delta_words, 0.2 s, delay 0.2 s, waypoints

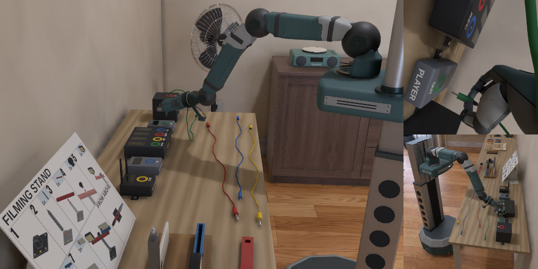R -151 598 1765, -35 38 86, -93 0 -38, 1, tips 18 35 106, 19 55 108, 6 45 62. Base. Camera 698, 0 38 93, 100 -1 0

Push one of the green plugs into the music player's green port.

R left 2 down 6 tipaway 0 close 1t500506497i501493496m500500501
